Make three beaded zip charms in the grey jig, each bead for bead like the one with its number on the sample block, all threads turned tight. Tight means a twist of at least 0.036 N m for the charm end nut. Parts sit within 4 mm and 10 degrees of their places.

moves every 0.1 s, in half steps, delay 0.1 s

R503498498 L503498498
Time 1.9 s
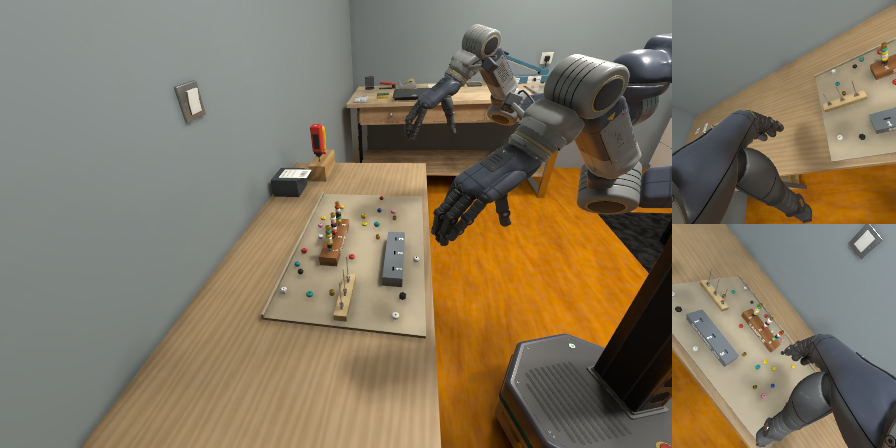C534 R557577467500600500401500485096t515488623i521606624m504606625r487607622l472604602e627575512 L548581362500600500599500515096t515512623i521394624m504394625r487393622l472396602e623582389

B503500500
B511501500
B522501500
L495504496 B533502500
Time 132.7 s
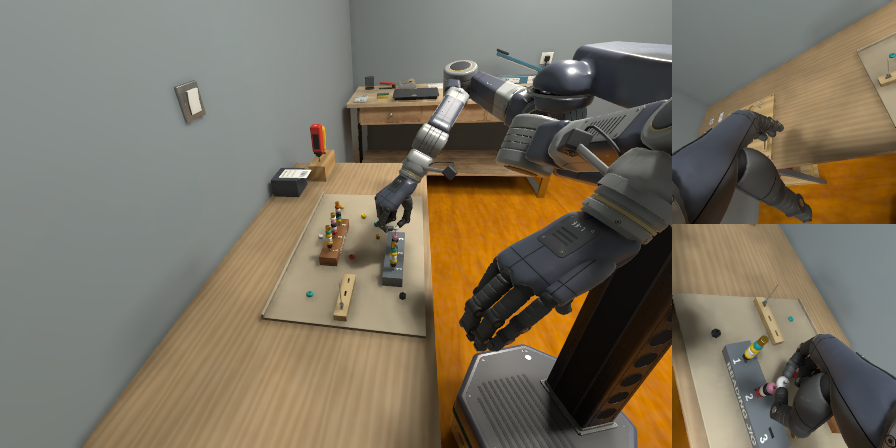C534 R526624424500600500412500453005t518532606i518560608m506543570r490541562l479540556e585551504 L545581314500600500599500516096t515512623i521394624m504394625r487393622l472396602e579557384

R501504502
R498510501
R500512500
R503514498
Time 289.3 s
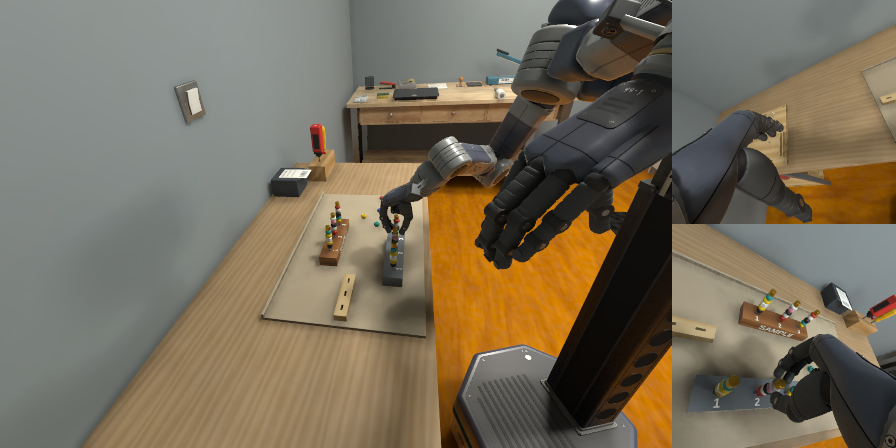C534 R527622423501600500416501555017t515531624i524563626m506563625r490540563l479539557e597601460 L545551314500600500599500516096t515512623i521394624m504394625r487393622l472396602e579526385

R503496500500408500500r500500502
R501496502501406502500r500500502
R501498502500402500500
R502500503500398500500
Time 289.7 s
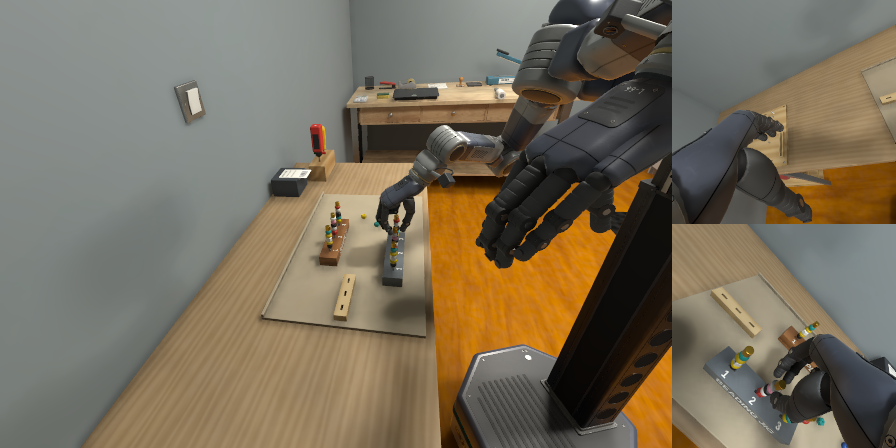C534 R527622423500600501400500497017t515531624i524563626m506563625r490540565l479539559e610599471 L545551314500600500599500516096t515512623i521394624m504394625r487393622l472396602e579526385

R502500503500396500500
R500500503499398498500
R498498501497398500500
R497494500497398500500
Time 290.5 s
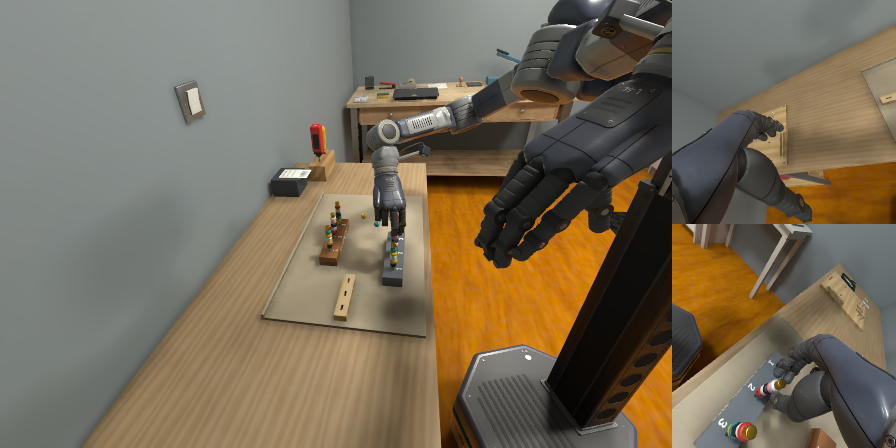C534 R526622424500600501513501401017t515531624i524563626m506563625r490540566l479539559e586573492 L545551315500600500599500516096t515512623i521394624m504394625r487393622l472396602e579526385

R500498497500398500500e403452452
R500498497500398500500e410450444
R502498496500398500500
R502500496500398500500e431464432
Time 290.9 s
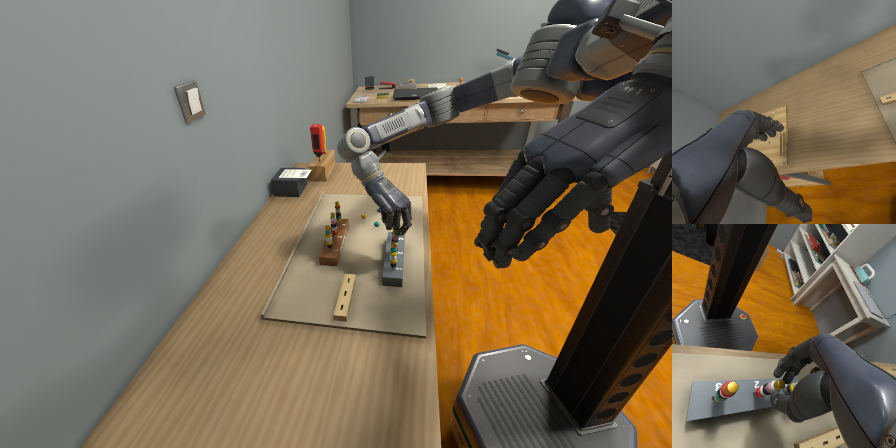C534 R526622424500600500580500439017t515531624i524563626m506563625r490540566l479539559e566563482 L545551315500600500599500516096t515512623i521394624m504394625r487393622l472396602e579526385

R502500496500398500500
R502498496500402500500t500505500i500494500m500495500e451460439
R502498496500412500500e459452451
R502498499500442500500t500505500i500493500m500494500
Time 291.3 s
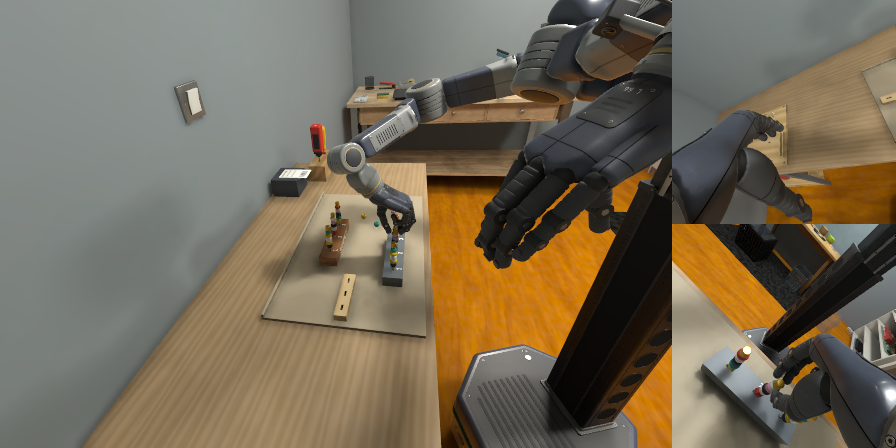C534 R526622423500600500599500511012t515533624i524560626m506560626r490540566l479539559e553555468 L545551314500600500599500516096t515512623i521394624m504394625r487393622l472396602e579526385

R503498500500500500500t500504500i500493500m500494500
R503500500500552500500t500499500i500496500m500494500
R501500502498586501500t501502499i499497499m500499499e530522545
R502500503501602502500t501508498i499496498m500498498r500500499
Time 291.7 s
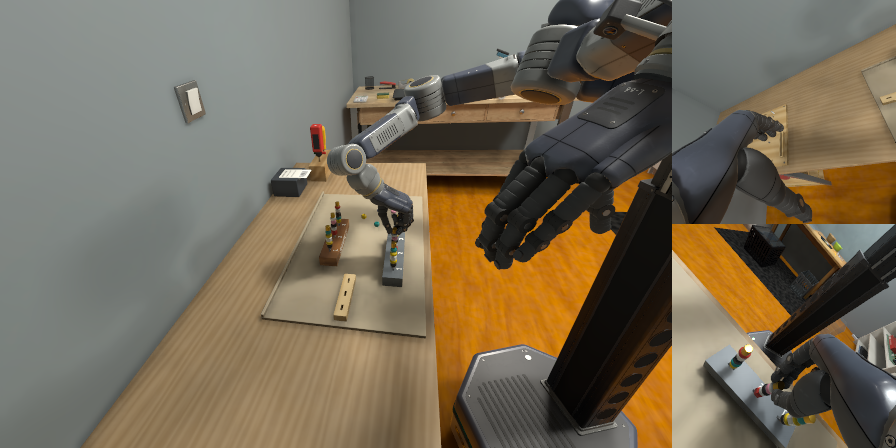C534 R526622423500600500600500500006t514534625i524554626m506554626r490540566l479539559e552553467 L545551314500600500599500516096t515512623i521394624m504394625r487393622l472396602e579526385

R504498502500608500500t502513496i499496498m500498498r500500497l501501498e556528570
R504498499500608500500t502514496i499494498m500495498
R503498500500608500500t502512496m500495497r500500497l501500497
R503498500500610500500r500500497l500500497
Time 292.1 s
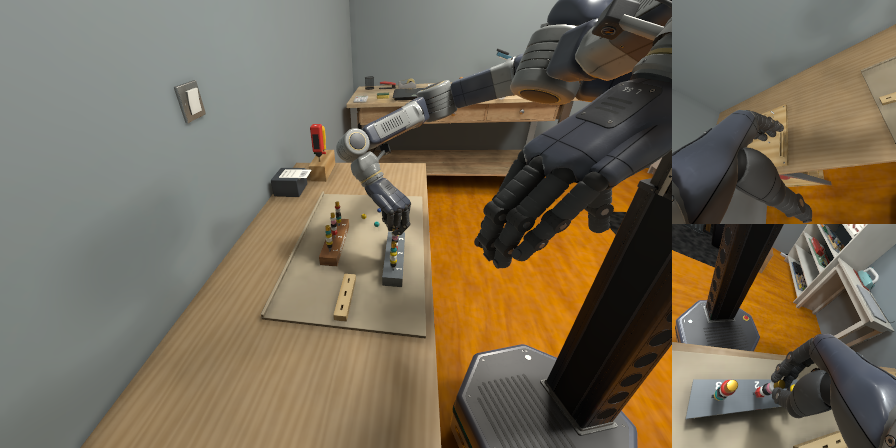C534 R526622424500600501568500427004t514537624i525555626m506556626r490540563l479539557e564559482 L545551315500600500599500516096t515512623i521394624m504394625r487393622l472396602e579526385

R506498501501610502500i498493497m499494497
R504498499501608502500r500500497l500500498e594526548
R504498499500606500500r500500497l500501498
R504498499500602500500e580528518
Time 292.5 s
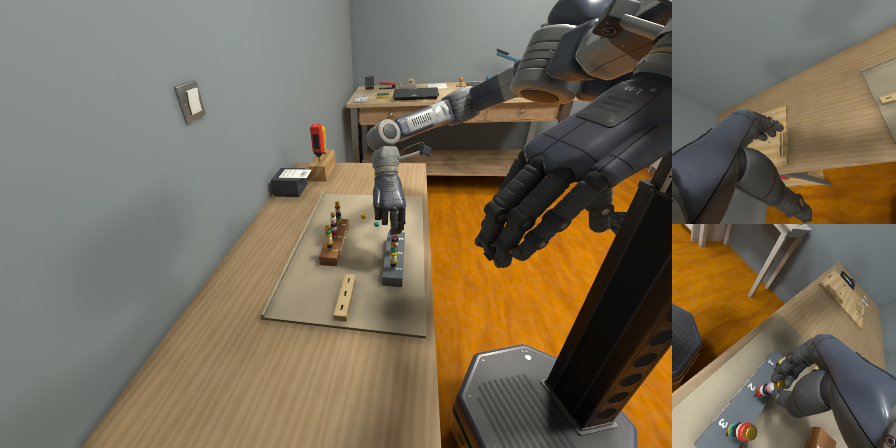C534 R526622424500600501492501400003t514537624i525554626m506555625r490540560l479539554e584567495 L545551315500600500599500516096t515512623i521394624m504394625r487393622l472396602e579526385

R505498496500596500500i498494498m500495498r500501498l500501498
R504498495500592500500
R504500495500592500500e545558470
R503500498500594500500r500501499l500501499
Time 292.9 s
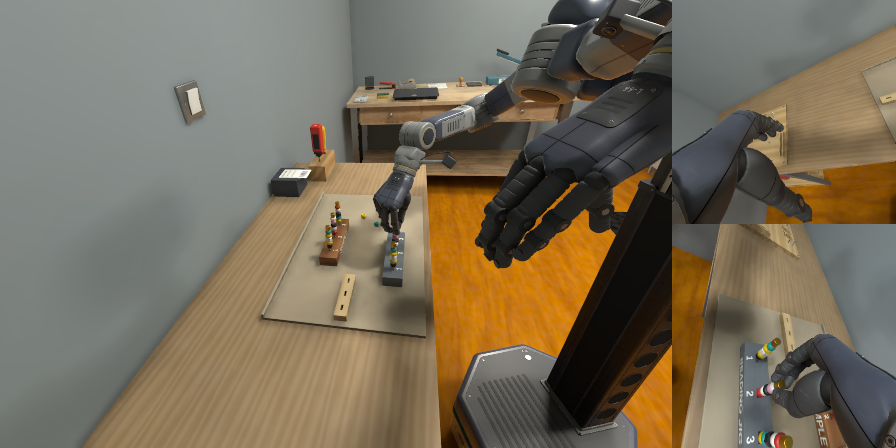C534 R527622424501600500427501431003t514537624i524554626m506555625r490541558l479540552e599574497 L545551314500600500599500516096t515512623i521394624m504394625r487393622l472396602e579526385

R502498499501598502500
R502498499503606500500
R502500499502606499500t503511496r499501499
R502502499502602499500e464554403
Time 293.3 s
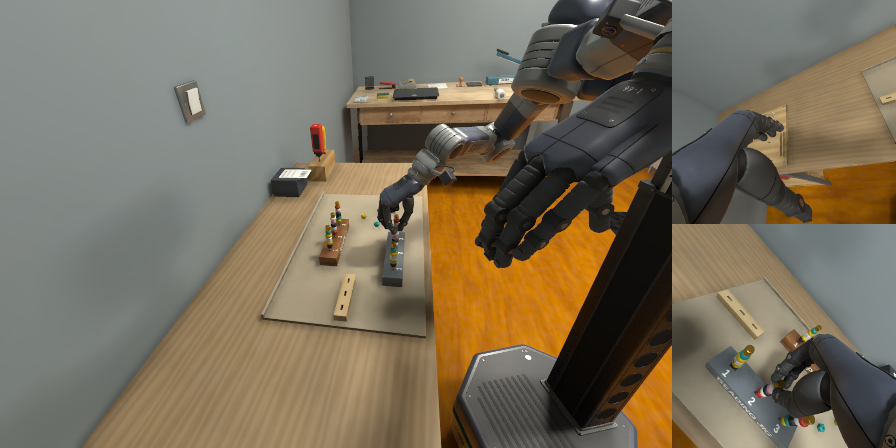C534 R527622423499600499400499501003t514537624i524554626m506555625r490542557l478541551e606592481 L545551315500600500599500516096t515512623i521394624m504394625r487393622l472396602e579526385

R503504498503596498500
R505504496503592498500e434512429
R506502498502580499500t501507498i498495498m500497499
R504500499502550499500t500502500i500499500m500499500
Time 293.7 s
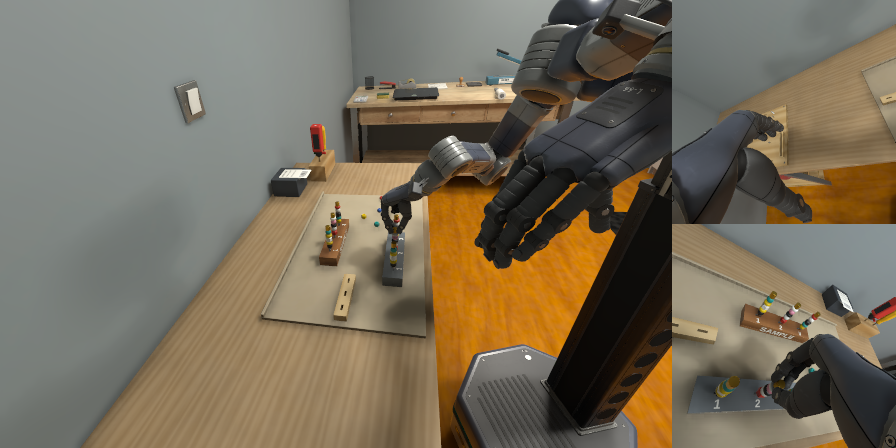C534 R526622423499600500420500560003t515537624i524555626m506555625r490542556l478541551e597600462 L545551314500600500599500516096t515512623i521394624m504394625r487393622l472396602e579526385

R504500499500522497500t500499500i500501500m500501500
R504500499500508497500t500498500i500502500m500503500
Rt500497500i500504500m500504500
R502500499t500496500i500506500m500505500r500500501l500500501
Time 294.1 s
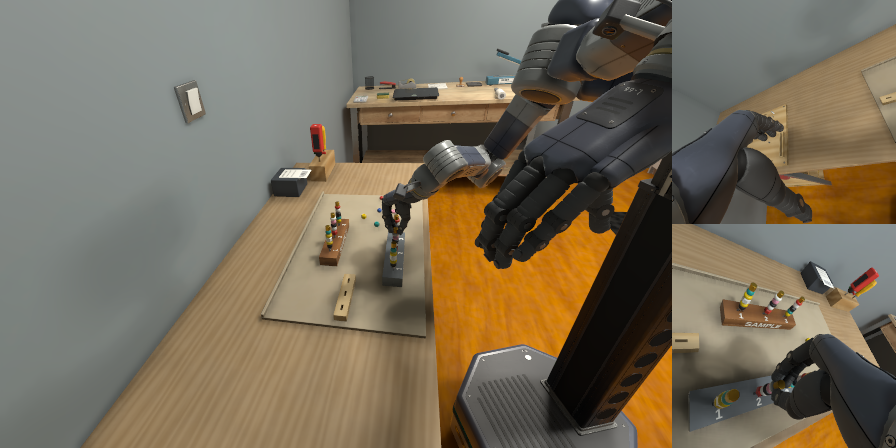C534 R527622423500600500437500578008t515534624i524557626m506557625r490542556l478541551e591599458 L545551314500600500599500516096t515512623i521394624m504394625r487393622l472396602e579526385

Ri500507499m500504500r500499502
Rt500499500i499504499m500503500r500498506l501498505
Rr500500504l500499504
Rr500500503
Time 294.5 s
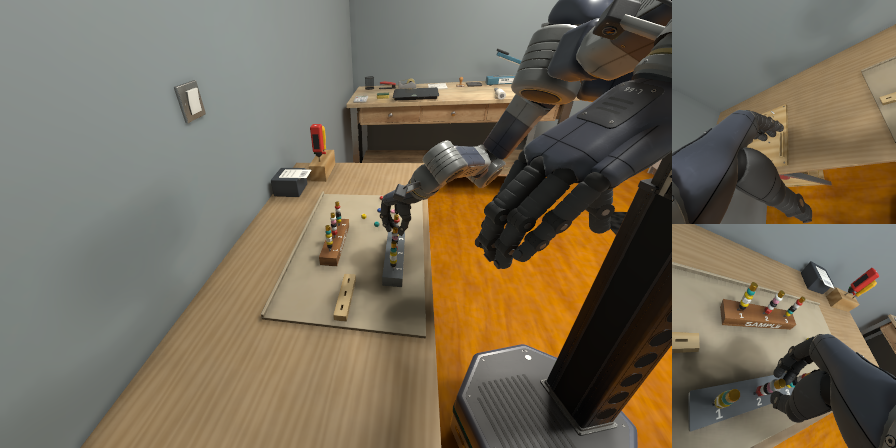C534 R527622423500600500437500578016t514531624i524563625m506562625r490541560l478540554e591599458 L545551314500600500599500516096t515512623i521394624m504394625r487393622l472396602e579526385

R503498500501494502500r500500502l500500502
R501498502500482500500r500500502
R501498502500462500500t500499500r500500502e528502524
R503498500500436500500r500500502l501500502
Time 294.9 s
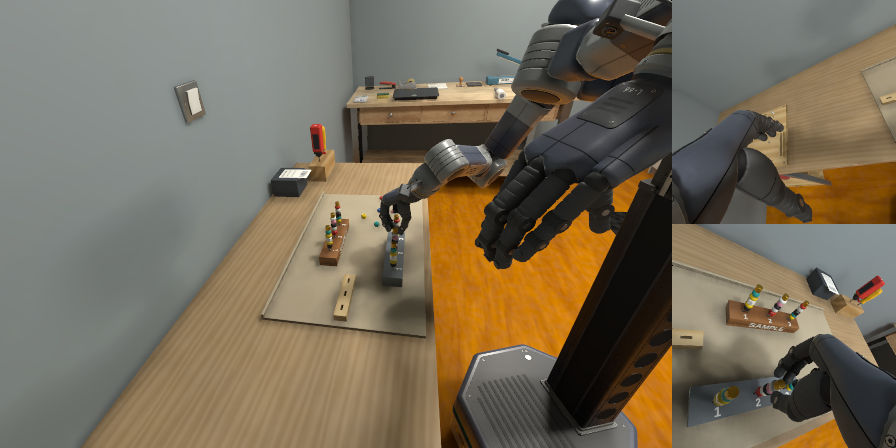C534 R527622423500600500432500574016t515531624i524563625m506562625r490541563l478540557e592599459 L545551314500600500599500516096t515512623i521394624m504394625r487393622l472396602e579526385

R504498502500416500500r500500502e583512526
R504498502498406501500
R501496502498402501500r500499501l500499501e547478568
R501498502500400500500r500499501
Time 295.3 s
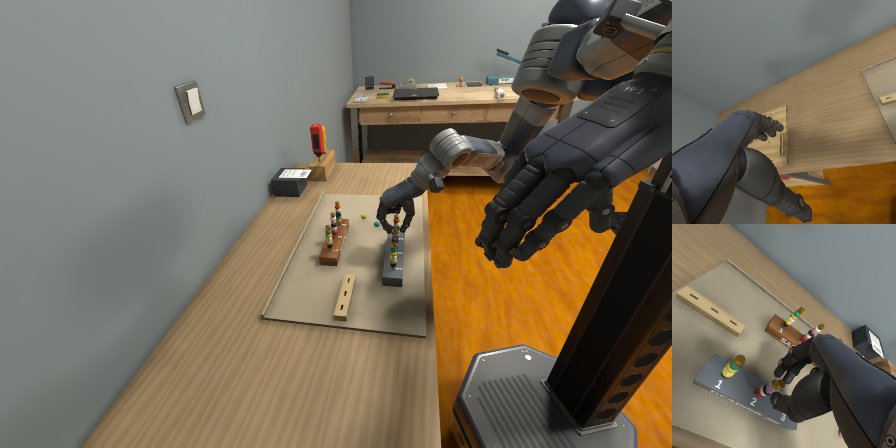C534 R527622423500600500401500514017t514531624i524563625m506562625r490541565l479540559e607601466 L545551314500600500599500516096t515512623i521394624m504394625r487393622l472396602e579526385

R501500502500398500500
R501500502500398500500
R502500503500398500500
R500498503499396498500
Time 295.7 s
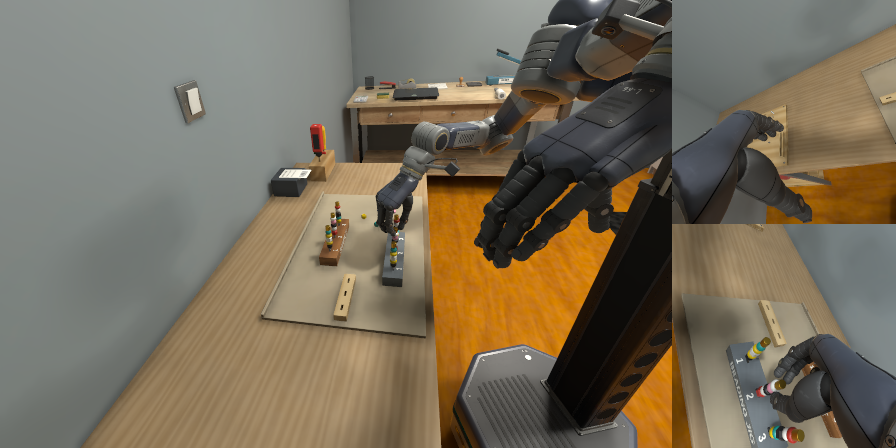C534 R527622424500600501414501448017t514531624i524563625m506562625r490540566l478539560e607588486 L545551315500600500599500516096t515512623i521394624m504394625r487393622l472396602e579526385

R497496502497396500500
R497494500498398501500
R498494497498398501500
R498496497498396501500
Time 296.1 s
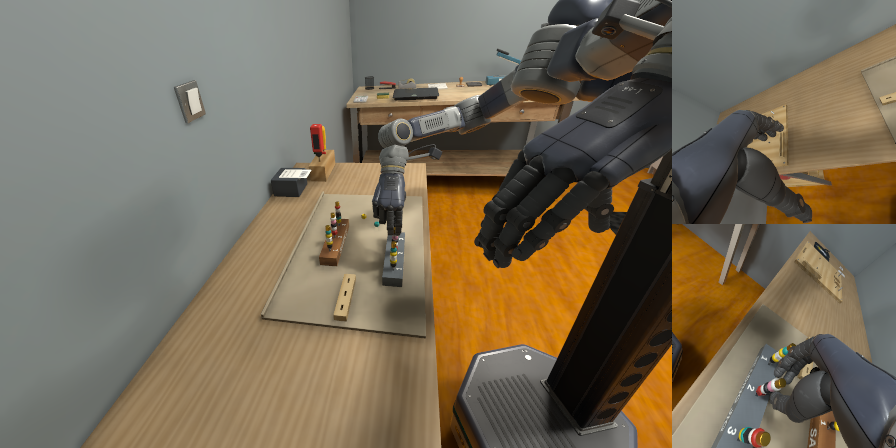C534 R526622425500600501485501401017t514531624i524563625m506562625r490540566l478539560e593574494 L545551315500600500599500516096t515512623i521394624m504394625r487393622l472396602e579526385

R499496496498396501500
R500498497500396500500e402458453
R500498497500396500500e402446447
R500498497500398500500
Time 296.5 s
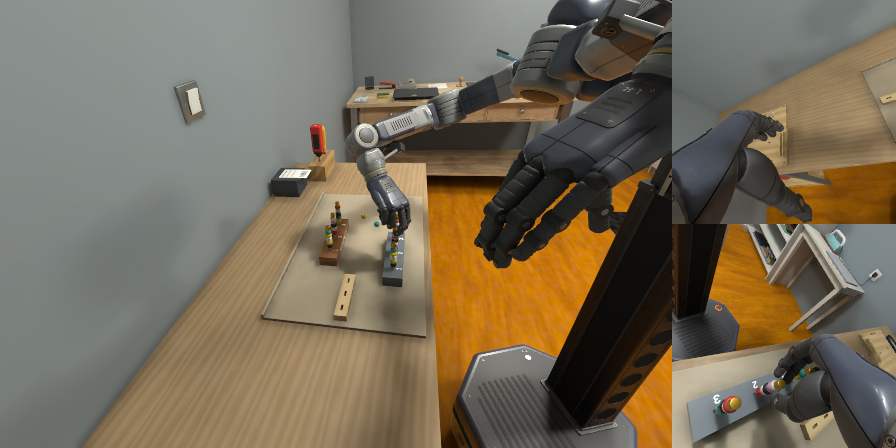C534 R526622424500600500552500415017t514531624i524563625m506562625r490540566l478539560e572566487 L545551315500600500599500516096t515512623i521394624m504394625r487393622l472396602e579526385

R502498496501398502500e426460432
R502498496501398502500
R502498496500400500500t501503500i500498500m500497500
R502500496500408500500t501505500i500496500m500495500e458460446
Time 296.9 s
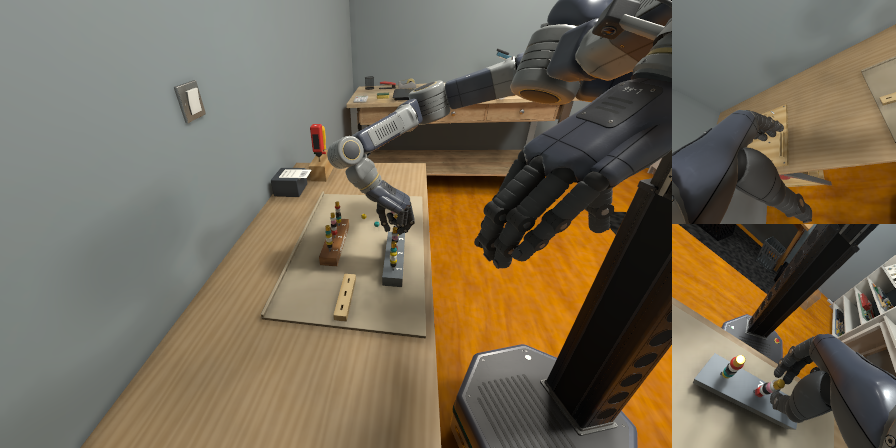C534 R526622424500600500599500486017t515531624i524563625m506562625r490540566l478539560e556557473 L545551314500600500599500516096t515512623i521394624m504394625r487393622l472396602e579526385

R503500498500426500500i500496500e466454460
R503498500500476500500t500504500i500496500m500495500
R503498500500532500500t500504500i500496500m500495500
R501500502500574500500t499500500i500495500m500495500e522518534
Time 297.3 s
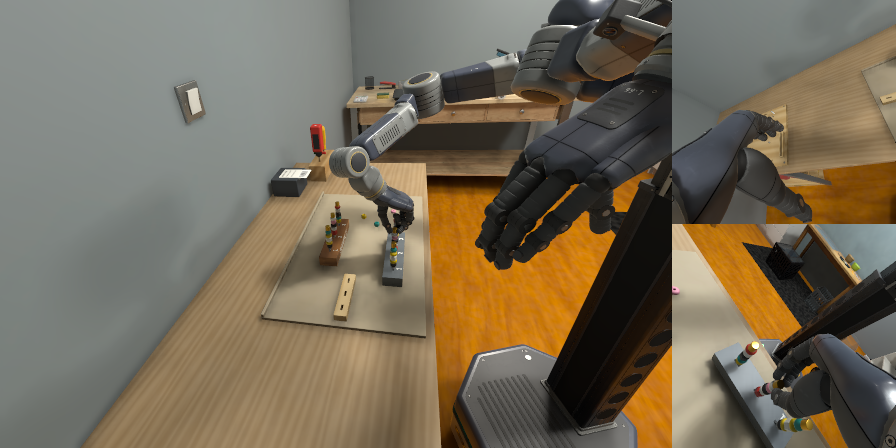C534 R526622423500600500598500521008t515535625i524559625m506557626r490540566l478539560e550551465 L545551314500600500599500516096t515512623i521394624m504394625r487393622l472396602e579526385

R501500502500598500500t500502499i500499499m500499499
R504500502500608500500t501507498i499498499m500498498r500500499l501500499e551530567
R504498502500608500500t502513496i499498499m500497498r500500497l501500497
R503498500500608500500i499496499m500496498
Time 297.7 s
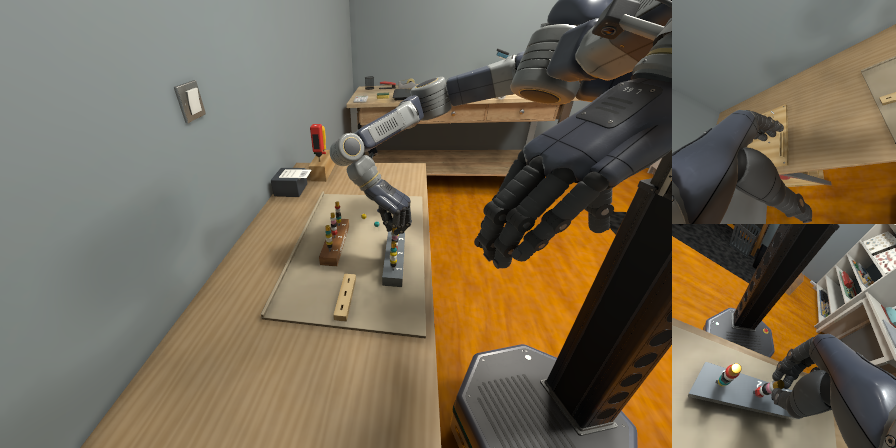C534 R526622424500600501586500449005t515536624i524558625m506555625r490540566l479539559e558556477 L545551315500600500599500516096t515512623i521394624m504394625r487393622l472396602e579526385

R504498499500608500500i499494498m500495498r500500497l501500497
R504498499500608500500i499493497m500494497r500500497l501501497e593536561
R504498499500608500500
R504498499500606500500r500500497l500500498e591522543
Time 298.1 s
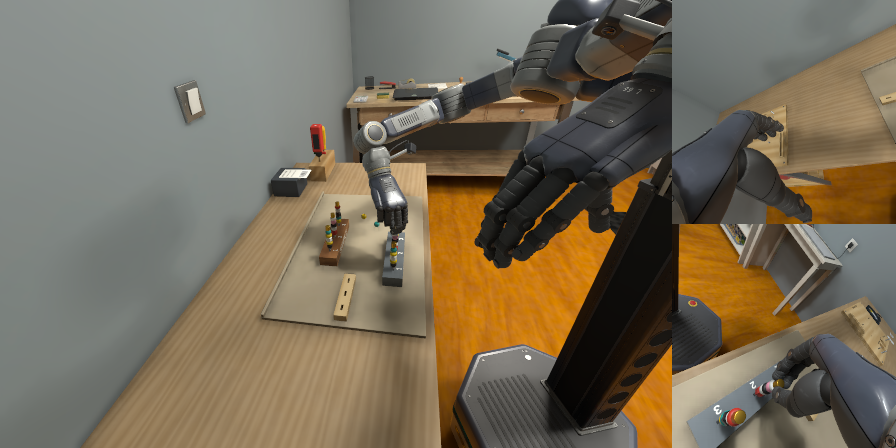C534 R526622424500600500521500402004t515537624i524557625m506555625r490540561l479540555e577564492 L545551315500600500599500516096t515512623i521394624m504394625r487393622l472396602e579526385

R506498498500604500500r500501497l500500498
R505498496500598500500e571526513
R504498495500592500500
R504500495500590500500t502511497i498494499r500501498l500501498e547548483
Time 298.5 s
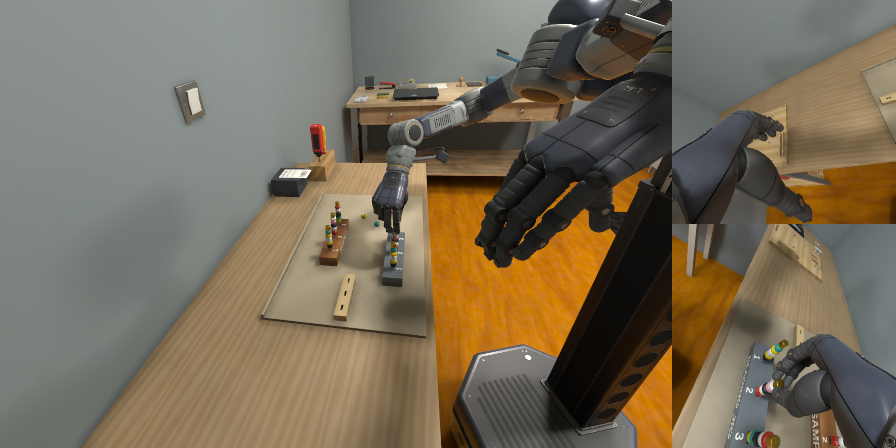C534 R527622424500600500447500415004t515537624i524557625m506555625r490541558l479540553e595569498 L545551315500600500599500516096t515512623i521394624m504394625r487393622l472396602e579526385

R503500498500592500500
R502498499500594500500
R500498497503602500500i499494497m499495498r500501499l500501499
R502500499503608500500
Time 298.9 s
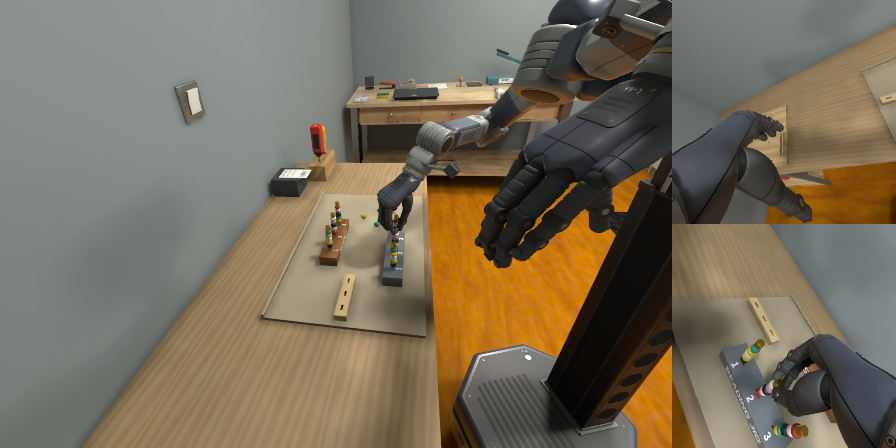C534 R527622424500600499405500470004t515537624i524558626m506555625r490541557l478541551e604583491 L545551315500600500599500516096t515512623i521394624m504394625r487393622l472396602e579526385

R502500499502606499500
R502502499502602499500e454546402
R504504499503596498500i498492498m500498499r499501499
R504502499502588496500t502508497i498493498e433506435
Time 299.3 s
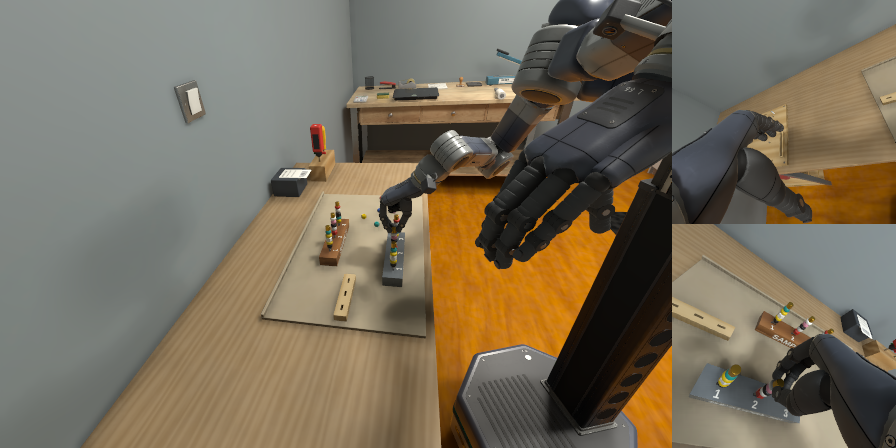C534 R526622423499600499411499546003t515538624i524558625m505553624r490542556l478541551e601598469 L545551314500600500599500516096t515512623i521394624m504394625r487393622l472396602e579526385

R506502498500562497500t501503499i499497499m500499500r500501500
R503500498502532499500t500499500i500501500m500501500r501499501
R503500500502514499500t500498500i500502500m500502500
Rt500497500i500503500m500504500
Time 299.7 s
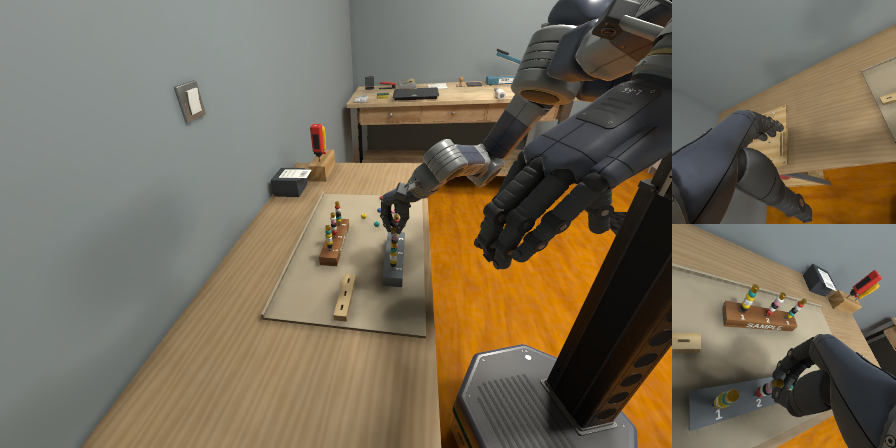C534 R526622423500600499435500576004t515537624i524559626m505554625r490543556l478542551e591599459 L545551314500600500599500516096t515512623i521394624m504394625r487393622l472396602e579526385

Rt500496500i500504499m500504500
Rt500496500i500504499m500507500r500499502l501498502
Ri500501500r499499506l501498505
Rt500498500m501504501l500499504
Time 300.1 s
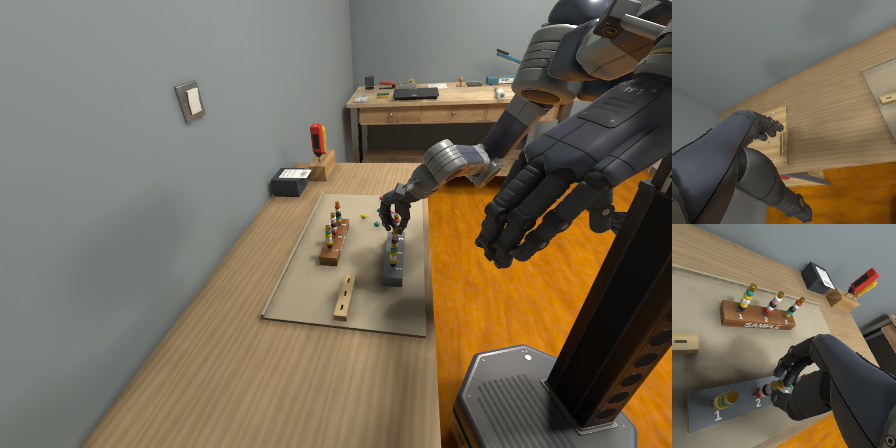C534 R527622423500600500437500578014t515533624i524564625m505560624r491541558l479540552e590599459 L545551314500600500599500516096t515512623i521394624m504394625r487393622l472396602e579526385

Rl500499503
R503500498500494500500t500498500i499500500r500500502l500500502
R504500499502480499500m500501500r500500502
R503500500502458499500t500499500r500500502l500500502e529502526
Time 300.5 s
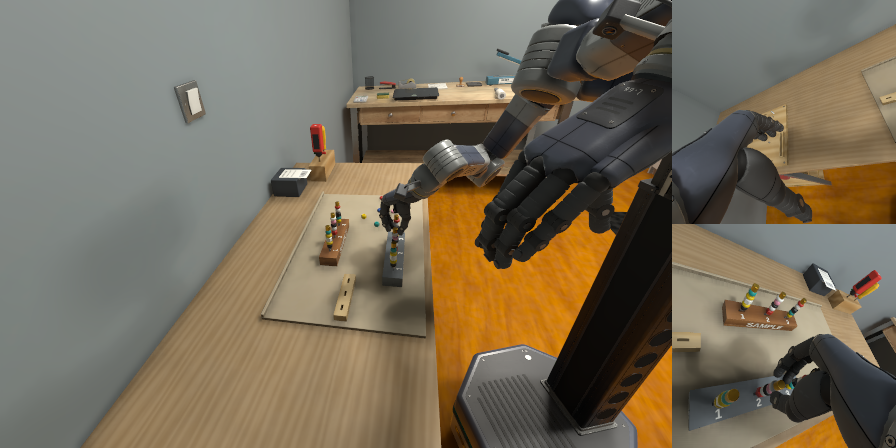C534 R527622423500600500434500575017t515531624i524563625m506563625r490541563l478539556e591599459 L545551314500600500599500516096t515512623i521394624m504394625r487393622l472396602e579526385

R501500502499430498500r500500502e552500544
R502500503497410500500r500500502l500500502e563492563
R502498503498402501500
R501498502498400501500l501500502e536454590
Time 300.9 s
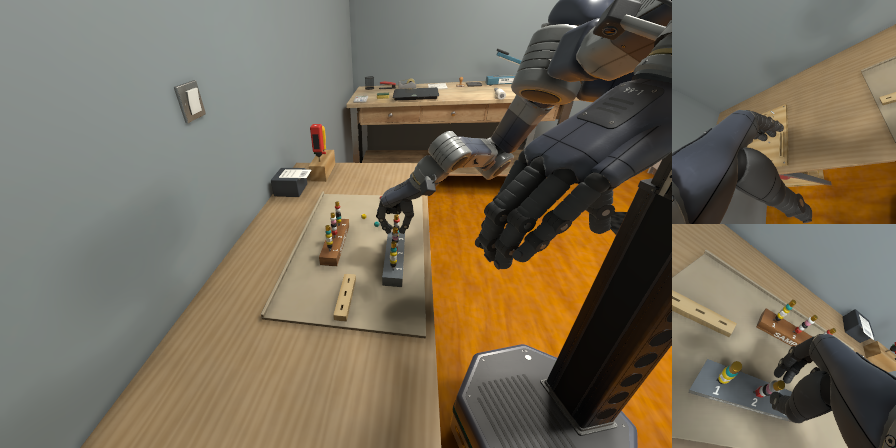C534 R527623424501600500404501528018t515530624i523563625m506564625r490541565l478539558e601598468 L545551314500600500599500516096t515512623i521394624m504394625r487393622l472396602e579526385

R500498500498398501500
R502500499498398501500
R501500502499402498500
R500498500499406498500
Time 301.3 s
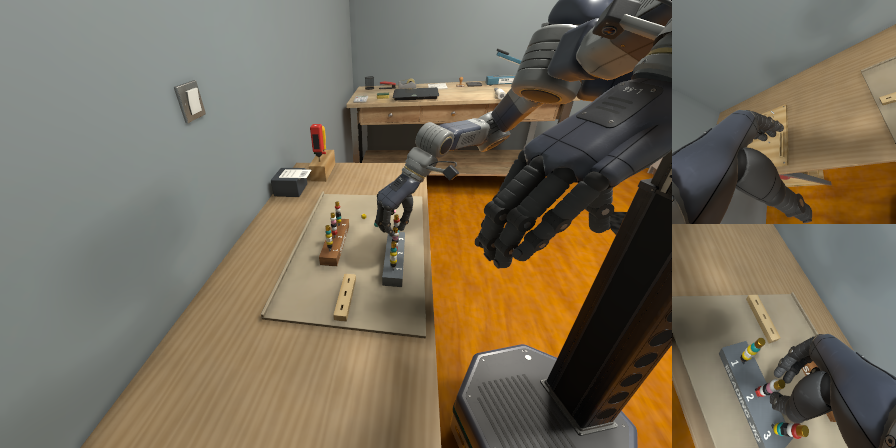C534 R527623424501600501408501461018t515530624i523563625m506564625r490541566l479539560e605586488 L545551315500600500599500516096t515512623i521394624m504394625r487393622l472396602e579526385

R497496500497408500500
R497494500497408500500
R496494498496404501500
R496496495497398502500
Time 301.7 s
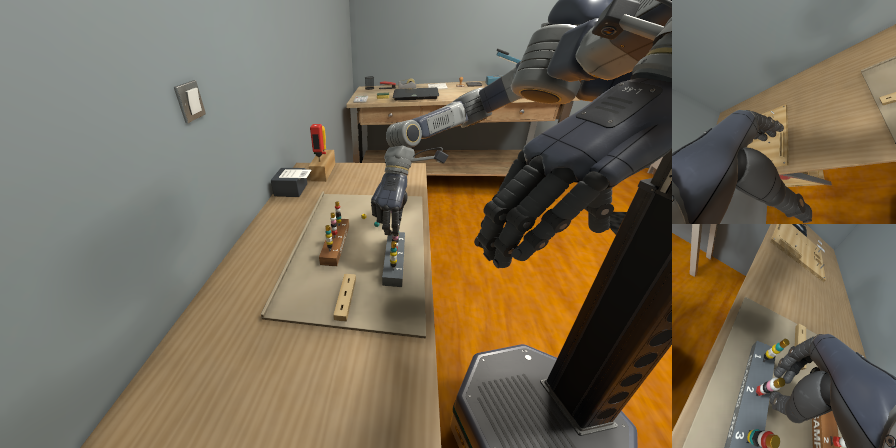C534 R526623425502600501464502407018t515530624i523563625m506564625r490541566l479539560e594570498 L545551315500600500599500516096t515512623i521394624m504394625r487393622l472396602e579526385

R499496496498396501500
R501498494498396501500
R501498494497398500500e407470447
R502498496500398500500
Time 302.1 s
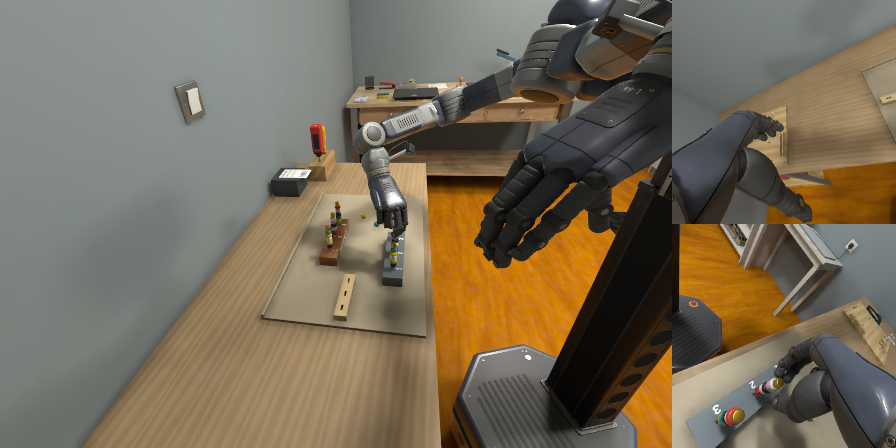C534 R526623424501600500540500409018t515530624i523563625m506564625r490541566l479539560e576566490 L545551315500600500599500516096t515512623i521394624m504394625r487393622l472396602e579526385

R502498496500398500500
R504498495498398501500e427464430
R502498496498398501500
R503498498500398500500t500502500i500498500m500497500
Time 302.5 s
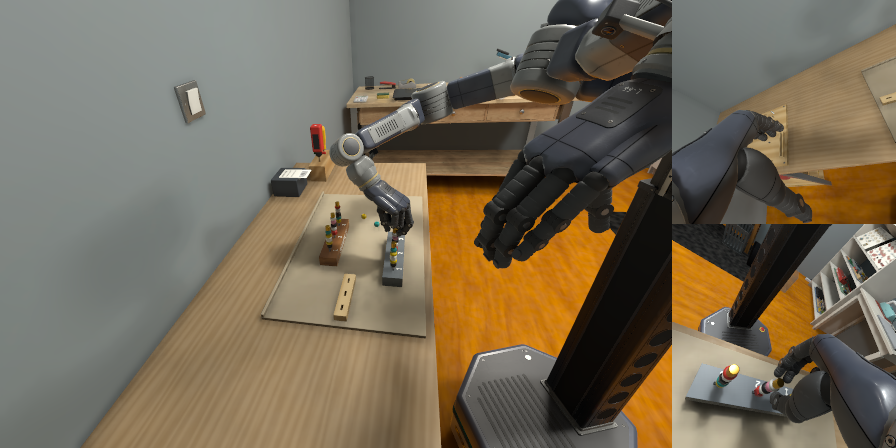C534 R525622423501600500593499464018t515530624i523563625m506564625r490541566l479539560e559558476 L545551314500600500599500516096t515512623i521394624m504394625r487393622l472396602e579526385

R505500496500408500500t500504500i500495500m500495500e460474442
R503500498500424500500t500504500m500495500e468462456
R502498499500470500500t500504500i500495500m500495500
R502498499500526500500t500504500i500495500m500495500e503498508
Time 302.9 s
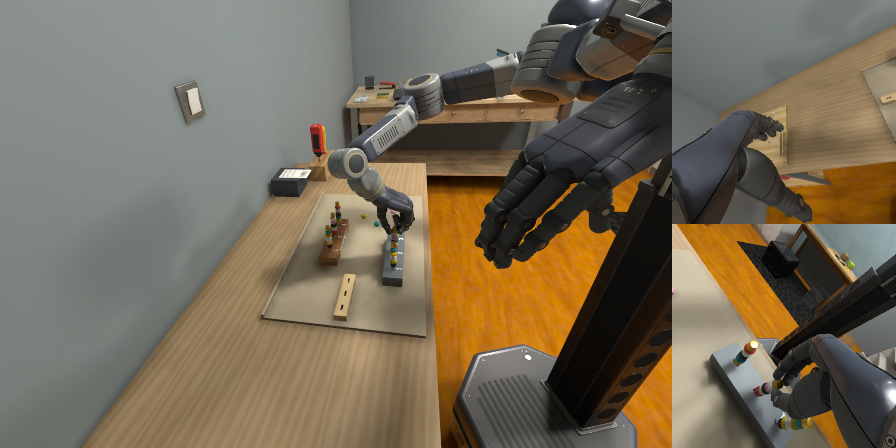C534 R526622423501600500597499525010t515534624i524559625m506559625r490541566l479539560e550551465 L545551314500600500599500516096t515512623i521394624m504394625r487393622l472396602e579526385

R501500502501570502500t500504500i500499500m500495500
R502500503501596502500t500499500m500495500e533520555
R502500503500606500500t501502499i499497499m500499499
R501498502500608500500t501507498i499494498m500498498r500500499l500500499
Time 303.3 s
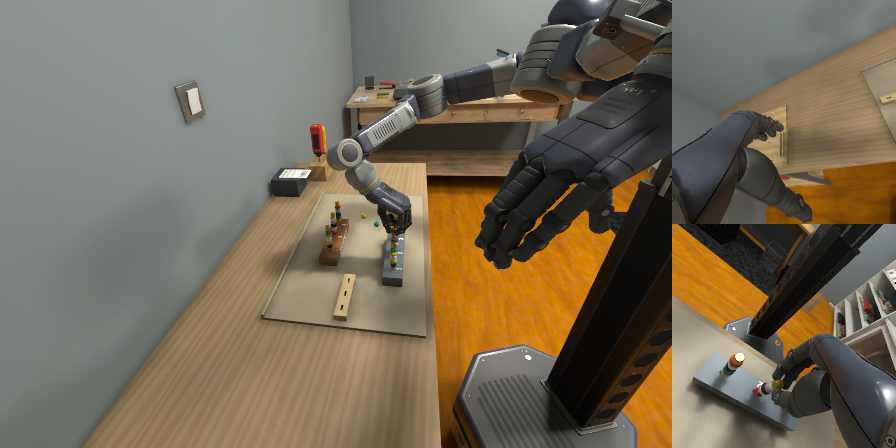C534 R525622423501600501595500469007t514534625i524558626m506554626r490541566l479539560e554553472 L545551314500600500599500516096t515512623i521394624m504394625r487393622l472396602e579526385

R503498500500610500500t502512497i499492498m500498498r500500497l500500497
R504498502500608500500i499493498l501500497
R504498502501608502500t503510497i498492498m500497499r500500497e589526564
R503498500503608500500t503508497m500498499r500500497l501501497
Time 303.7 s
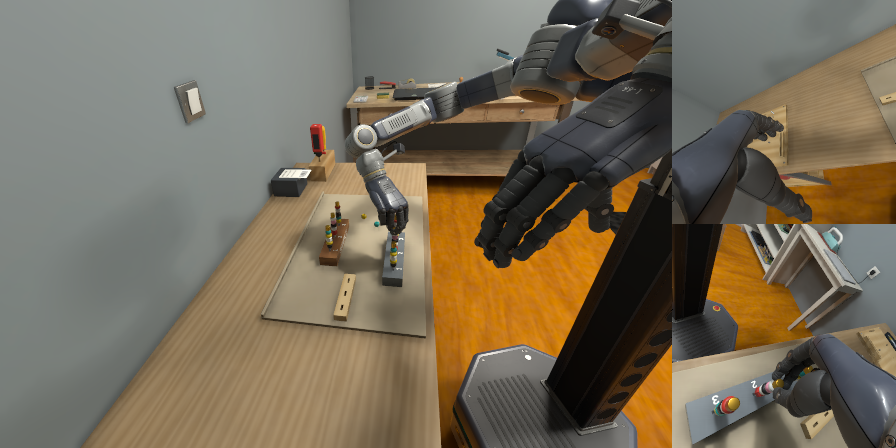C534 R525623424501600500541500409003t513537624i524557626m506553624r490541563l479539557e570562488 L545551315500600500599500516096t515512623i521394624m504394625r487393622l472396602e579526385

R504498499500604500500t503509497m500497499e585516545
R504498499500598500500i498491497r500500497l500500498
R506498498502592499500t504510497r500500497l500500498e567524518
R505500496500588500500m499498499l500500498e565554495
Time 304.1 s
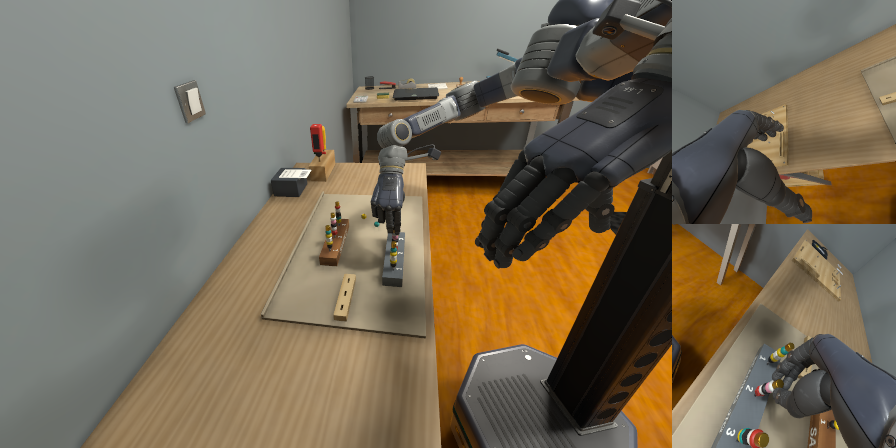C534 R526623425501600501466501406003t513537624i524557626m507552624r490540560l479540554e589565499 L545551315500600500599500516096t515512623i521394624m504394625r487393622l472396602e579526385

R503498498500588500500r500501497l500501498e556564479
R504498499503590500500
R503500498503594500500
R502498499503600500500m500499500r499501499l500501499
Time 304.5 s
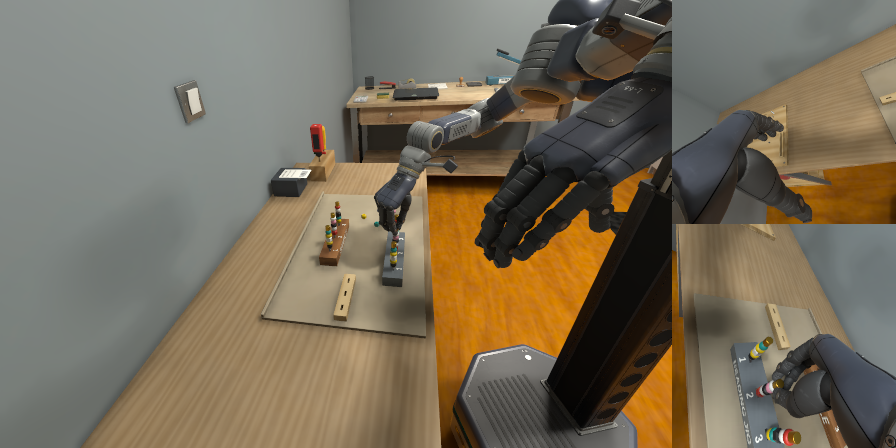C534 R527622424501600500419501441002t514537624i524557626m506552624r490541557l479541552e602577495 L545551315500600500599500516096t515512623i521394624m504394625r487393622l472396602e579526385

R502498499503606500500
R502500499503606500500
R503500498503606498500e459552399
R505502496503600498500
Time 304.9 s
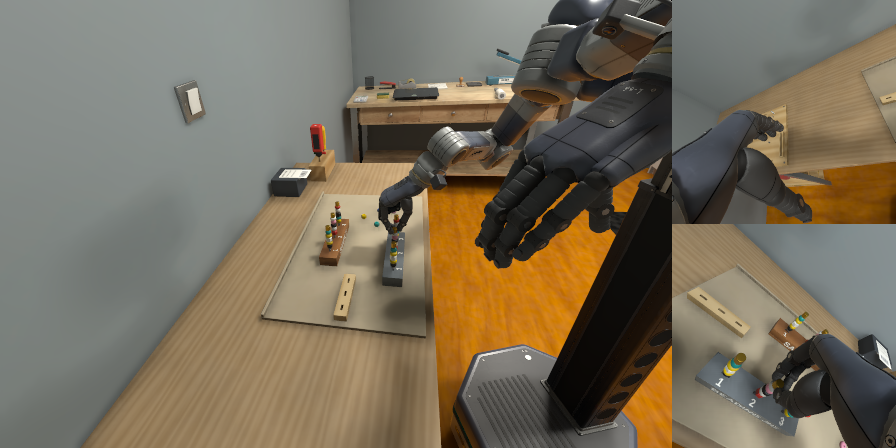C534 R526622424500600499403501525002t513537624i524557626m506552624r490542556l478542551e603595476 L545551314500600500599500516096t515512623i521394624m504394625r487393622l472396602e579526385

R505504496503592498500r500501499e434510429
R506502498503568498500t502505499i499496499m500500499r500501500
R503500498503538500500t500499500i500501500m500501500r500499500
R503500500502516499500t500498500i500502500m500502500r500499500
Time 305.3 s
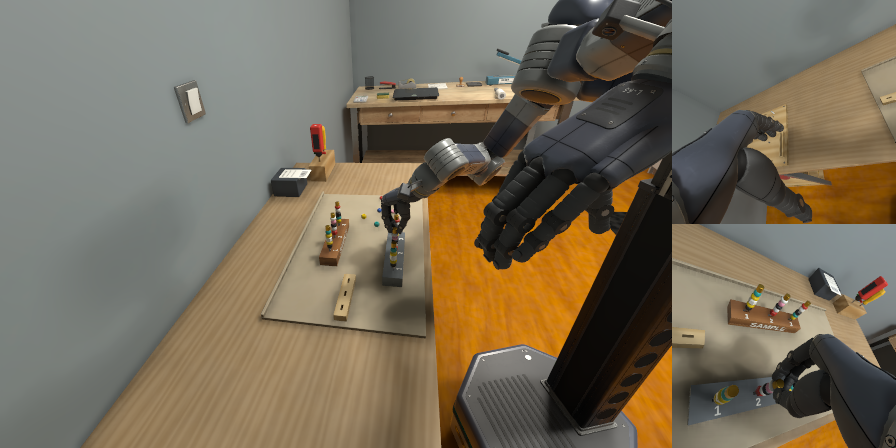C534 R527622423501600500431501573003t513537624i524557626m506552624r490542556l478542551e592599461 L545551314500600500599500516096t515512623i521394624m504394625r487393622l472396602e579526385

Rt500497500i500503500m500503501
Rt501496500i500504500m500504500
Rt501494500i500506499m500508500r500499502l500499502
Rt501497500i500504499m500507500r500499506l500499503
